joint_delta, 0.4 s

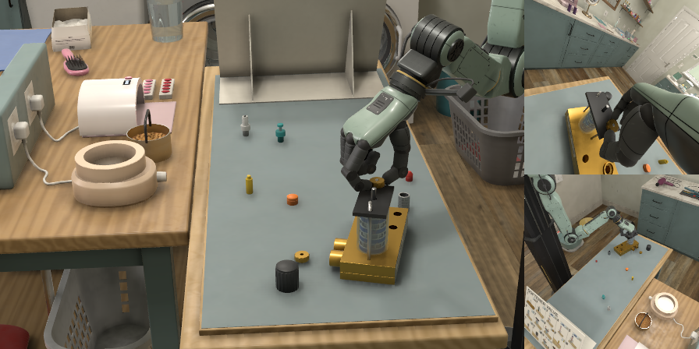R joints -36 3 118 -16 -86 22, 503 259 141, 3 0 -100, 98 18 3, 14, tips 22 32 129, 24 76 131, 8 54 90, -14 50 79. Torso joints 793. Base. Camera 1059 1447 808, -26 -86 -44, -95 31 -3

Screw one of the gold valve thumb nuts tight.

R499501499499499501497t485502500i514497500m500500499r500500499 B500500500
